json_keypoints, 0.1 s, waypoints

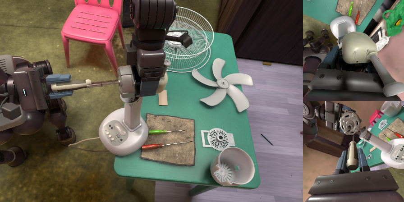R 457 338 1024, 21 98 -4, 62 -17 -76, 25. L 532 515 1054, 20 -12 -97, 96 -19 22, 74. Camera 788 368 1447, -42 30 -86, 43 90 10
{"right": {"points": [431.3, 220.5, 1029.0, 442.9, 341.4, 1041.2, 471.0, 333.8, 1006.9]}, "left": {"points": [508.4, 528.9, 1170.4, 577.0, 505.8, 1063.7, 486.6, 523.9, 1043.4]}}

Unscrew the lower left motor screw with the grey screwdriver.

{"right": {"points": [431.3, 219.6, 1029.3, 450.7, 338.4, 1032.1, 463.3, 335.0, 1016.9]}, "left": {"points": [508.7, 529.0, 1172.0, 572.1, 504.7, 1064.3, 490.6, 521.0, 1046.2]}}
